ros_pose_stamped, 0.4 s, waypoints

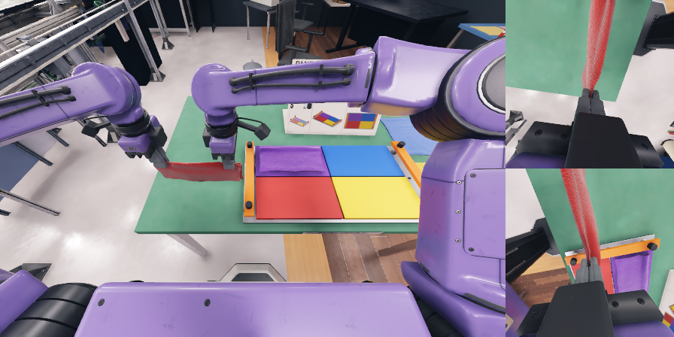R 406 65 190, 0 0 -100, 100 -2 0, 5. L 411 254 190, 1 0 -100, -100 2 -1, 6. Base. Head 0 54. Camera 123 0 560, 58 0 -81, 0 -100 0
right_pose: {position: {x: 0.4062, y: 0.0651, z: 0.1897}, orientation: {x: -0.716, y: -0.698, z: 0.000, w: 0.002}}
right_gripper: {position: 0.0053}
left_pose: {position: {x: 0.4107, y: 0.2544, z: 0.1899}, orientation: {x: -0.699, y: 0.715, z: -0.002, w: 0.003}}
left_gripper: {position: 0.0064}
base: {forward: 0.0000, left: 0.0000, turn_left: 0.000}
head: {pan: 0.002, tilt: 0.949}

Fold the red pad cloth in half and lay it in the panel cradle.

right_pose: {position: {x: 0.3935, y: 0.0222, z: 0.2072}, orientation: {x: -0.715, y: -0.699, z: 0.002, w: 0.001}}
right_gripper: {position: 0.0041}
left_pose: {position: {x: 0.3971, y: 0.2120, z: 0.2066}, orientation: {x: -0.699, y: 0.715, z: 0.001, w: 0.000}}
left_gripper: {position: 0.0074}
